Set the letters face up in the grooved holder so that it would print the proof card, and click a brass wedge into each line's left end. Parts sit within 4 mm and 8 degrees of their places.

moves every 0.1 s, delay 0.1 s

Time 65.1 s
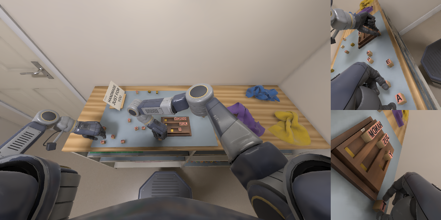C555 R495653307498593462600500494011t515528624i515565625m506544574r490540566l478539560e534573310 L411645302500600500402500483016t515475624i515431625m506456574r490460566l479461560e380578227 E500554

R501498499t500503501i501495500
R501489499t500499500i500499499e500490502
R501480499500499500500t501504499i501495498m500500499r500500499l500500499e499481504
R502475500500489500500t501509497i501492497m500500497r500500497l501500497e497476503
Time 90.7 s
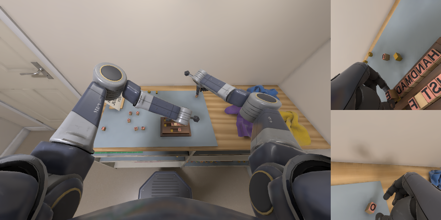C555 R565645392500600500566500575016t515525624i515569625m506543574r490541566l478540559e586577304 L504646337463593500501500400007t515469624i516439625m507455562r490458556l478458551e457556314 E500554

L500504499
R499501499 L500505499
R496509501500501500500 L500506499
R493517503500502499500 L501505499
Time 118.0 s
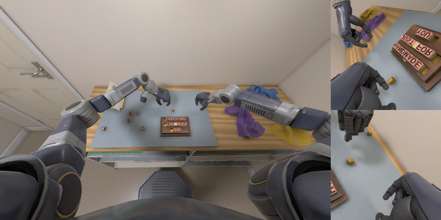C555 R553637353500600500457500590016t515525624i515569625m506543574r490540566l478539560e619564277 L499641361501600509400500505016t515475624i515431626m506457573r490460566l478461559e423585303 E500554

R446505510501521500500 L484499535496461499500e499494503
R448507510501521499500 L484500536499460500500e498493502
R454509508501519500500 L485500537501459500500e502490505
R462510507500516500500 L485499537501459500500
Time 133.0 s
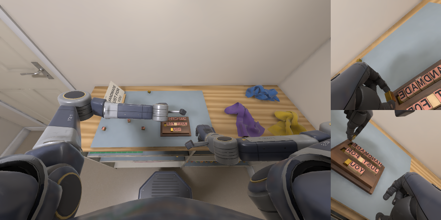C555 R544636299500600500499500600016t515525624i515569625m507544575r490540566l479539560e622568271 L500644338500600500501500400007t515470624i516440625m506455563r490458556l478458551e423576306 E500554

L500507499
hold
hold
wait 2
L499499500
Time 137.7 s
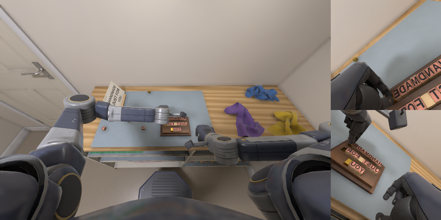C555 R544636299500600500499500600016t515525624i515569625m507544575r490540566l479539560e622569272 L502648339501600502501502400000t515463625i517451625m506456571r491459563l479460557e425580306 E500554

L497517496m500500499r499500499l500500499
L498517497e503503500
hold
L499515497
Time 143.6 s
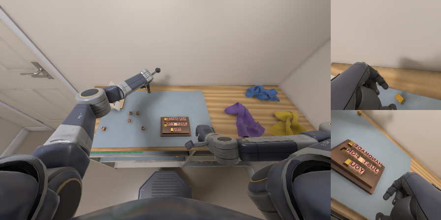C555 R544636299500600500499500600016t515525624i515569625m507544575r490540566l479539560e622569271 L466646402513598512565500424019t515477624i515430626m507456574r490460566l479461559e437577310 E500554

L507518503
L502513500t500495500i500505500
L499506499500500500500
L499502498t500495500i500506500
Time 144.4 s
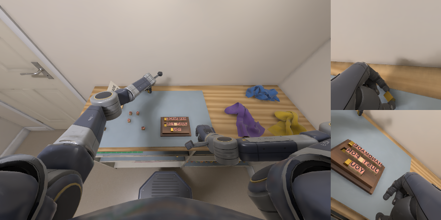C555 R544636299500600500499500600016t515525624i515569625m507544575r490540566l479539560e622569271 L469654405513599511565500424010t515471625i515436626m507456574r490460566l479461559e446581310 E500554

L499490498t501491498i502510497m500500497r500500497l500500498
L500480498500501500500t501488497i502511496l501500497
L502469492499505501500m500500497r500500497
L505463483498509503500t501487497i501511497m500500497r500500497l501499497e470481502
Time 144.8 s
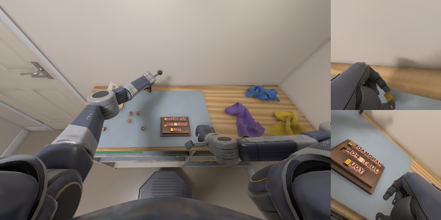C555 R544636299500600500499500600016t515525624i515569625m507544575r490540566l479539560e622569271 L469650404513599511564500423008t515470624i516439625m507456572r490460564l479461558e443579310 E500554

L512472468498512504500t502488497m500500497
L518486453497514504500m500500497r500500497l500500498
L522494445497515504500m500500497r500500497l500500498
L524498442497516504500e477499492
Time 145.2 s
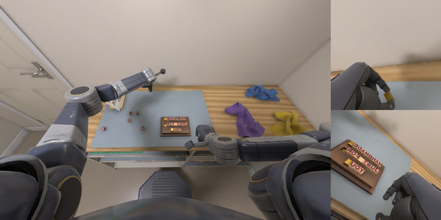C555 R544636299500600500499500600016t515525624i515569625m507544575r490540566l479539560e622569271 L474639391509599506550501414007t514470624i515439626m507456568r490460560l479460555e428574308 E500554

L525500441498517503500t503489497m500500497r500499498l500499498e481498493
L524500440499517502500e484500493
L523501439499517499500m500500497r500499498e483504491
L523500440500517496500m500499498l500499499e484506490
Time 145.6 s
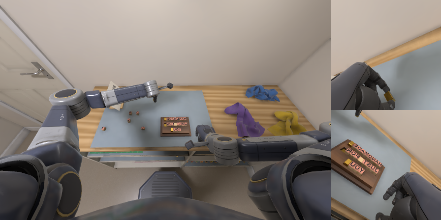C555 R544636299500600500499500600016t515525624i515569625m507544575r490540566l479539560e622569271 L485639366505600502527501404007t515470624i515439626m507456565r490459558l478459552e419574305 E500554

L523500441500516494500e485508489
L523502441499516494500r499499499e488509490
L520506448499515494500e491510491
L516511459500513495500e494511492
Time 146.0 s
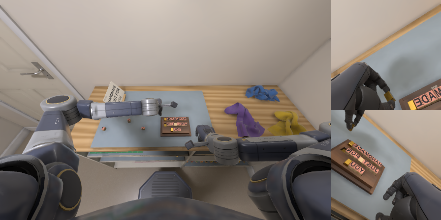C555 R544636299500600500499500600016t515525624i515569625m507544575r490540566l479539560e622569271 L494639343512599501506500400008t515470624i515439626m507455563r490459556l478458551e412577300 E500554

L509516475500508497500
L503518490499503499500
L500512498499501500500
L499504500
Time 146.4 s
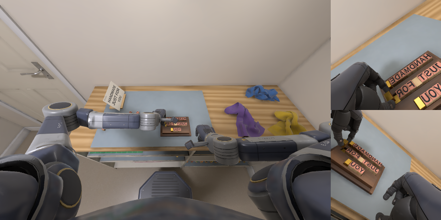C555 R544636299500600500499500600016t515525624i515569625m507544575r490540566l479539560e622569271 L500646328517598498490500401008t515470624i515439626m507455563r490458556l478458551e411582297 E500554

hold
hold
L500499498504507498500
L500499498507513497500
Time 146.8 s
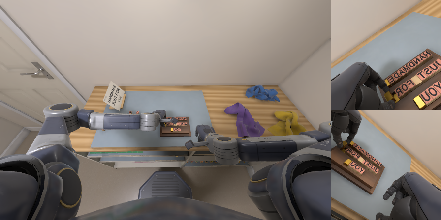C555 R544636299500600500499500600016t515525624i515569625m507544575r490540566l479539560e622569271 L500647328517599498489500401008t515470624i515439626m507455563r490458556l478458551e411583297 E500554

L502500499505509498500
L504501499502503499500
L504502499e503500503
L502502499
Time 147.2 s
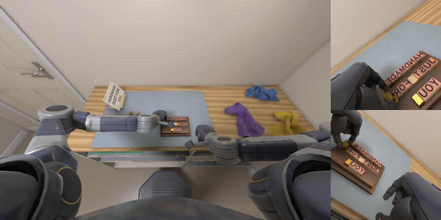C555 R545636299500600500499500600016t515525624i515569625m507544575r490540566l479539560e622569271 L502647328520598502477507403008t515470624i515439626m507455563r490458556l478458551e408583295 E500554

L500503499
L499505499
L499505499
L499504499t501491498i501509498r500499500
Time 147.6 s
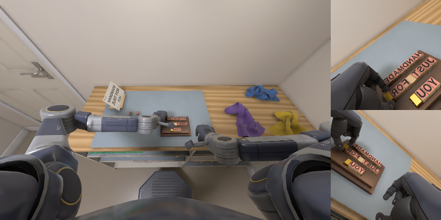C555 R544636299500600500499500600016t515525624i515569625m507544575r490540566l479539560e622568271 L502649328520598503477507403008t515470624i515439626m507455563r490458556l478458551e408583295 E500554

L499503499t500497499i500503499
Lt500501500i500499500r500501500
L500501499t500503500i500498500r500501500
L500500499t500504500i500498499
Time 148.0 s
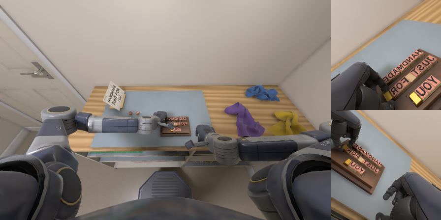C555 R544636299500600500499500600016t515525624i515569625m507544575r490540566l479539560e622568271 L502650328520598502477507403009t515470624i515437626m507455563r490458556l478458551e408584295 E500554

L500495499t500504500i500498499
L499489499t500504501
L497487499t500501500i500498500m500502503r500500503l501502502
L496487499t500496500i500504500m499502512r500501510l501503508e496489502
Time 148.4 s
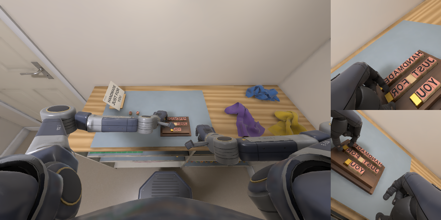C555 R544636299500600500499500600016t515525624i515569625m507544575r490540566l479539560e622568271 L502648328520598502477507403014t515474624i515434625m507455563r490458556l478458551e408583295 E500554

L495491499t500494500
L496495499i500505500r500501506
L497497499t500496500i500505500m500499502
Lt500496500i500505500
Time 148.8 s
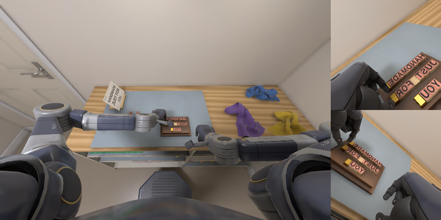C555 R544636299500600500499500600016t515525624i515569625m507544575r490540566l479539560e622569271 L500644328520598502477507403007t515469624i515438625m506457574r490460566l479461559e406580295 E500554

Lt500496500i501505500
L500500499t500496500i501505500
Lt500496500i501505500
Lt500496500i500505500
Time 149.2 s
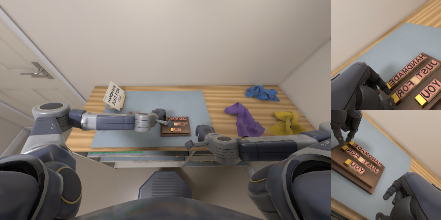C555 R544636299500600500499500600016t515525624i515569625m507544575r490540566l479539560e622569271 L500644328520598502477507403000t515464624i516444626m506456574r490460566l479461559e406580295 E500554

L501502499498493501500t500496500i500504500
L504506499495480502500t500495500
L505508498494479502500t500498499i500503499e527518509
L503507498497489502500t500496498i501506498m500500498r500500498l500499499
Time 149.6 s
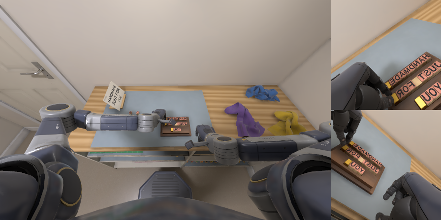C555 R545636299500600500499500600016t515525624i515569625m507544575r490540566l479539560e622569271 L501645329519598502491503400000t515460625i516448626m506456574r490460566l479461559e411584297 E500554

L501506499m500500497r500500497l500499498
L499506499i501504499m500500497
L498506499m500500497r500499498l500500498
L498507498t500496499
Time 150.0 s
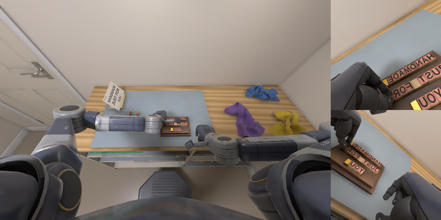C555 R544636299500600500499500600016t515525624i515569625m507544575r490540566l479539560e622569271 L501648328517599501501501400000t515461624i517450625m506456572r490460564l478460557e415586298 E500554

L499509498499500500500
L499511499l501500500
L498512498
L498514498i500502499
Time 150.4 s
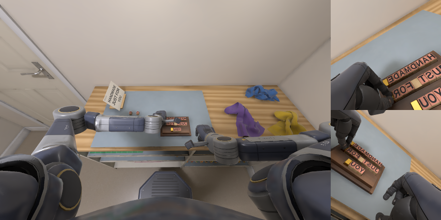C555 R544636299500600500499500600016t515525624i515569625m507544575r490540566l479539560e622569272 L501648329518598501501501400000t515462624i517451625m506456570r490459563l478461556e414587298 E500554

L498515498t500495499i500501500
L497516497i500502499
L498517497
hold
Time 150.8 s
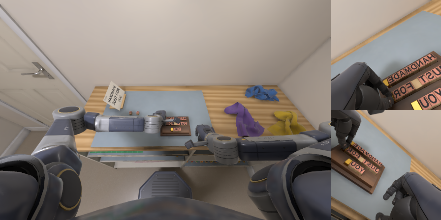C555 R544636300500600500499500600016t515525624i515569625m507544575r490540566l479539560e622569272 L501648330518598502501502400000t515462625i517451625m506456570r490459563l479461556e414587298 E500554

L499516497
L500515497
L501513497
L500510497
L500506497
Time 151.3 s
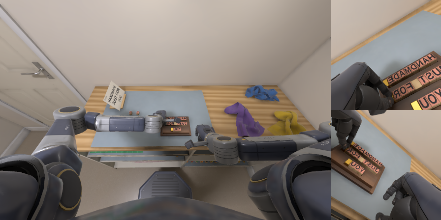C555 R545636300500600500499500600016t515525624i515569625m507544575r490540566l479539560e622569272 L502648330518598502501502400000t515462625i517451625m506456570r490459563l479461556e415587298 E500554

L500503497e501498501
L500499497t500496499i500501500m500500501e501496502
L500496497t500502500i499494501m500500502r500500501l500500501
L500495498t500510500i498487501m500500504r500500502l500500502
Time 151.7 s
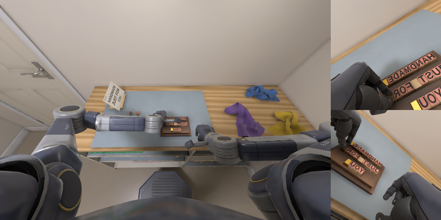C555 R544636299500600500499500600016t515525624i515569625m507544575r490540566l479539560e622569271 L502648328517599500501500400000t515461625i517450625m506456570r490459563l479461556e415587298 E500554

L499498499t500512500i498482501
L499502499i499488499r500500502l500500502
L499505499m500500501
L499507499r500501501
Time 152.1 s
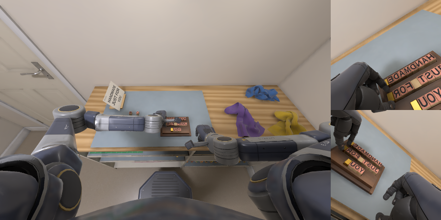C555 R544636299500600500499500600016t515525624i515569625m507544575r490540566l479539560e622569271 L502647328517599500501500400011t514472625i515434626m506456574r490459565l479461558e415587298 E500554

L499507499
L500505499t501496500i500502500
Lt500494499i500503499m500500498r500500499l501500499
Lt500496500i500503500m500500499r500500501l501500500
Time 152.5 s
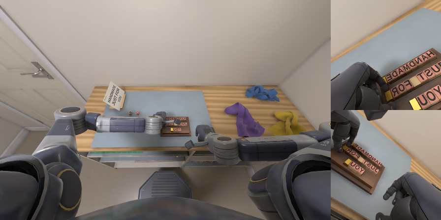C555 R544636299500600500499500600016t515525624i515569625m507544575r490540566l479539560e622569271 L502650328517599500501500400012t515473625i515434625m506456574r490460566l478461559e415588297 E500554

Lt500498499i500503499r500499500
Lm500500499r500500499l500500499
Lt500498499m500500498r500500497
Li500502500l500500498
L499497499t501498500m500500498
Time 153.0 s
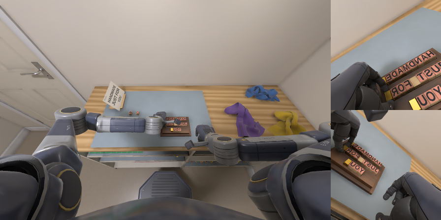C555 R544636299500600500499500600016t515525624i515569625m507544575r490540566l479539560e622569271 L502650328517599500501500400008t515469624i515436625m506456572r490460564l479461558e415588297 E500554

L499494499r500499499
L499492499
L500492499
L500492499t500499500i500501500e500494504
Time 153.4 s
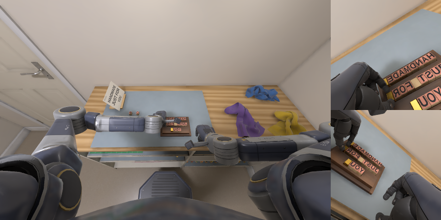C555 R544636299500600500499500600016t515525624i515569625m507544575r490540566l479539560e622569271 L501648328517599500501500400005t515467624i515438625m506456570r490459563l479461557e415587297 E500554

L500492499t500500501m500500504r500501503l500500503
L499492499t500499500i500501500m500500503r500501502l500500502
L499495499t499500500m500500503r500500503l500500502
L499498499t500498500i500502500m499500500r499500500l501500500
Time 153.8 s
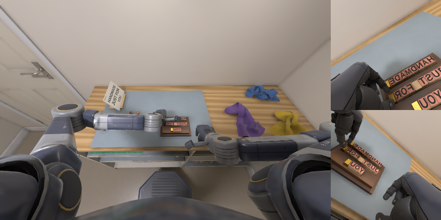C555 R544636299500600500499500600016t515525624i515569625m507544575r490540566l479539560e622568271 L501644328517599500501500400004t515467624i516439625m506456573r490460565l479461559e414585298 E500554

Lt500501500i500499500m500500501r500500501l500500501
Li500500501
Li500499500
Rt500496500i500503500 L499499499t500504500i500497500
R503497500t500488500i500512500 L497492497t500512501i500489500
R507494501t500484500i500516500 L495482494t500519500i499481500
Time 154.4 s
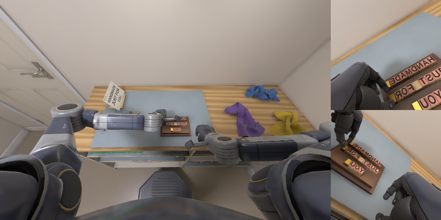C555 R544636299500600500499500600017t515524624i515569625m507544575r490540566l479539560e622568271 L501644328517599500501500400006t515468624i516438625m507456574r490460566l478461560e414585298 E500554

R511490502 L488471488t500520500i499480500
R516486503t500493500 L480463482e480481495
R520483504 L476461479e477478493
R523481505 L477462478e479482491
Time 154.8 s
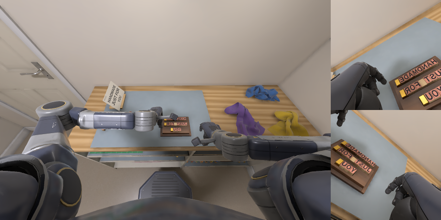C555 R551631301500600500499500600041t515509624i515585625m507544575r490540566l479539560e626560265 L495630322517599501501500400039t515490624i515416626m507456575r490460566l478461560e409580297 E500554

R521481505 L482469482e484484493
R518484505 L487479488
R514489504 L493489494
R510492502
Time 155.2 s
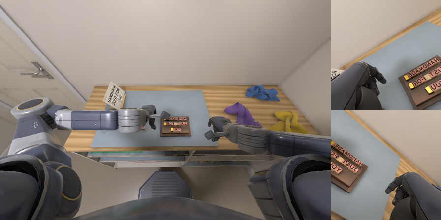C555 R560623304500600500499500600042t515508624i515585625m507544575r490540566l479539560e628542252 L488618316517599501501500400041t515492624i515415625m507456575r490460566l478461560e401573294 E500554

R505495501
hold
hold
hold
